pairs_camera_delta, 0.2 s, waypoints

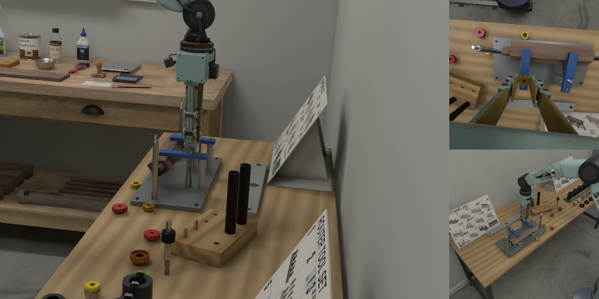R -89 -37 1874, -6 95 31, 19 -29 94, 31. Camera 1558, 6 -95 -30

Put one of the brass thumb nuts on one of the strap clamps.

position x=+1 y=+8 z=+2 rotation rx=+0.0 ry=+0.1 rz=-0.1 grip=-31
